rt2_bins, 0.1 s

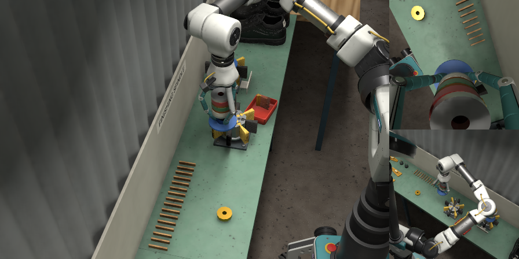R 496 -64 199, 0 1 -100, 48 -87 -1, 27, tips 0 -19 199, 17 10 199, -18 10 199. Camera 435 956 1195, 10 -69 -71, -99 -10 -4

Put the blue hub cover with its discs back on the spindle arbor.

0 125 115 136 128 129 134 237 128 128 128 128 128 128 128 128 128
